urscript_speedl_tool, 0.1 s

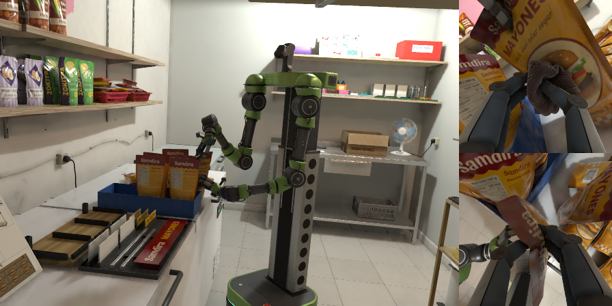R -142 386 2008, -35 91 -24, -57 0 82, 0, tips 0 -3 145, 12 7 147, -12 10 150. L -134 503 1974, -85 -32 42, 10 68 72, 0, tips 0 10 144, 12 -7 148, -12 -6 147. Base. Camera 1477, 1 17 99, 100 -6 0

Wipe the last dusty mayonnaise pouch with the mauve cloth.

speedl(in_tool([0.000, 0.000, 0.000, 0.00, 0.00, 0.00]), a=5) # right
rq_move(255) # right
set_thumb([0.000, 0.000, 0.000]) # right
set_index([0.000, 0.000, 0.000]) # right
set_middle([0.000, 0.000, 0.000]) # right
speedl(in_tool([0.045, 0.037, -0.028, 0.25, -0.20, 0.08]), a=5) # left
rq_move(255) # left
set_thumb([0.000, 0.000, 0.000]) # left
set_index([0.000, 0.000, 0.000]) # left
set_middle([0.000, 0.000, 0.000]) # left
set_base([0.000, 0.000, 0.00])
